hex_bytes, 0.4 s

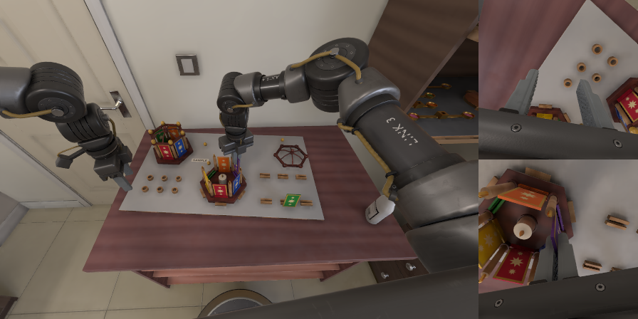R -11 531 462, 0 100 -1, 89 0 46, 3. L -334 458 324, 0 100 -1, -33 1 94, 50. Base. Camera 662, 0 75 66, 100 0 0

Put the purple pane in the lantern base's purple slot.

7F97FC8BA7F580B805FFF8008008008008008008B2800800800
